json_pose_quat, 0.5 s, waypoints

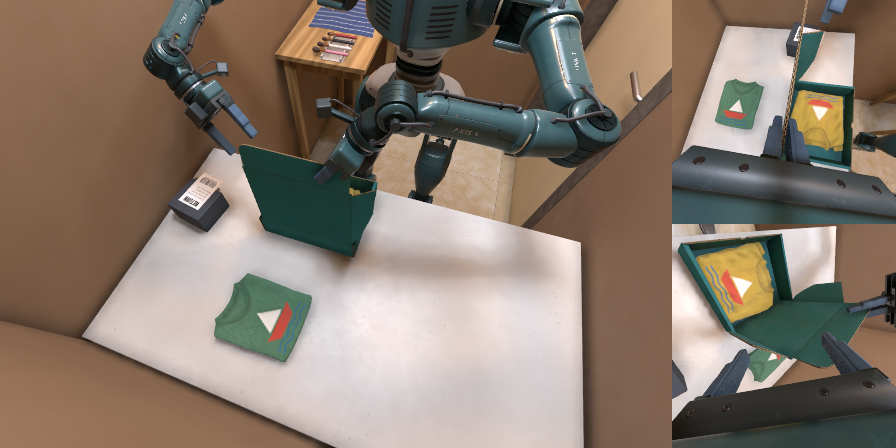R 492 -243 309, 9 71 -70, -12 70 70, 100. L 504 -21 326, 25 -54 -80, -97 -13 -22, 7. Base. Camera 835 209 832, -42 -26 -87, -47 88 -4
{"right": {"position": [0.492, -0.243, 0.309], "rotation": [0.066, -0.037, 0.920, 0.384], "gripper": 0.100}, "left": {"position": [0.504, -0.021, 0.326], "rotation": [0.118, 0.691, -0.649, 0.294], "gripper": 0.007}, "base": [0.000, 0.000, 0.000]}

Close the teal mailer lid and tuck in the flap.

{"left": {"position": [0.494, -0.022, 0.321], "rotation": [-0.002, 0.638, -0.667, 0.385], "gripper": 0.005}, "base": [0.000, 0.000, 0.001]}
